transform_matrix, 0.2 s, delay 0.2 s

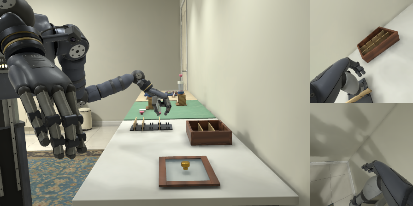R 603 -96 243, 0 0 -100, 100 0 0, 96, tips 15 -12 123, 21 106 124, 4 106 125, -13 107 122, -28 104 102. L 88 690 103, 5 6 -100, -73 -67 -8, 22, tips 15 -28 124, 24 -65 126, 7 -65 126, -10 -40 66, -21 -39 60. Base. Camera 983 -268 354, -69 70 -15, 72 70 -3
right matrix: 0.001 1.000 0.001 0.603 1.000 -0.001 0.002 -0.096 0.002 0.001 -1.000 0.243; gripper: 0.096; thumb: 0.015 -0.012 0.123; index: 0.021 0.106 0.124; middle: 0.004 0.106 0.125; ring: -0.013 0.107 0.122; little: -0.028 0.104 0.102
left matrix: 0.677 -0.734 0.052 0.088 -0.736 -0.675 0.057 0.690 -0.007 -0.077 -0.997 0.103; gripper: 0.022; thumb: 0.015 -0.028 0.124; index: 0.024 -0.065 0.126; middle: 0.007 -0.065 0.126; ring: -0.010 -0.040 0.066; little: -0.021 -0.039 0.060
base: 0.000 0.000 0.000

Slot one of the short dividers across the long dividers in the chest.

right matrix: 0.001 1.000 0.002 0.603 1.000 -0.001 0.002 -0.096 0.002 0.002 -1.000 0.243
left matrix: 0.680 -0.731 0.051 -0.013 -0.733 -0.679 0.051 0.672 -0.002 -0.072 -0.997 0.101; little: -0.021 -0.039 0.059
